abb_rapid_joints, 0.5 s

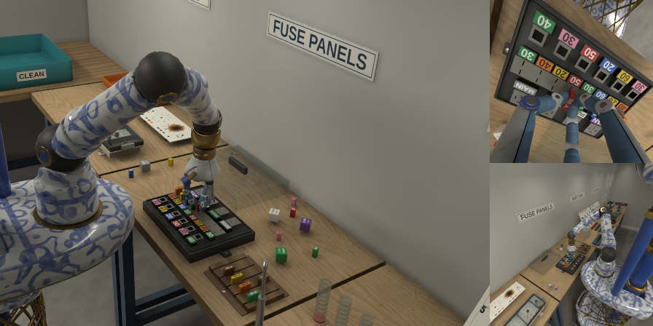R joints -115 -47 -112 129 -59 51 -48, 395 -51 77, -4 2 -100, -1 100 2, 2, tips 0 -13 144, 3 5 144, -6 5 143. Torso joints 541. Base. Camera -242 -1103 874, 52 71 -48, 82 -56 7
MoveAbsJ [-114.8,-47.2,-111.5,129.0,-59.0,51.3,-47.8], vmax, fine, tool0;
g_MoveTo 1.9;
Set_thumb [0.0,-12.6,144.4];
Set_index [3.1,5.4,144.1];
Set_middle [-6.0,5.3,143.0];
Set_torso [541.3];
Set_base [0.0,0.0,0.0];

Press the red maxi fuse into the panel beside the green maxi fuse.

MoveAbsJ [-116.1,-48.2,-113.4,128.9,-60.8,50.3,-46.7], vmax, fine, tool0;
g_MoveTo 49.0;
Set_thumb [0.0,23.4,116.3];
Set_index [-32.9,-19.6,95.7];
Set_middle [31.0,-17.9,99.0];
Set_base [0.0,-0.1,0.0];
